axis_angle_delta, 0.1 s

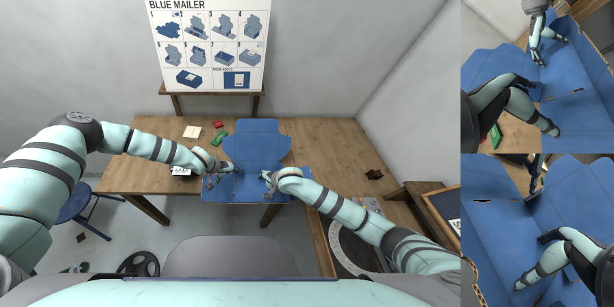R 379 -151 20, -10 -4 -99, 93 34 -11, 81, tips 13 -11 103, 18 89 104, 4 90 105. L 404 12 57, 0 0 -100, -48 88 0, 62, tips 12 11 103, 13 -90 103, 6 -37 63. Base. Head 0 52. Camera 78 -1 662, 59 0 -80, 0 -100 0

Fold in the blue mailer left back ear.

right position: 0.0 0.0 -0.7; rotation: -0.21 0.97 0.11 1.9; thumb: 0.0 0.0 0.0; index: 0.0 0.0 0.0; middle: 0.1 1.0 -0.2
left position: -0.1 0.4 3.3; rotation: 0.20 0.97 -0.10 0.4; gripper: 6.1; thumb: 0.0 0.0 0.0; index: -0.1 0.1 0.0; middle: 0.0 0.1 0.0
base: 0.0 0.0 0.0
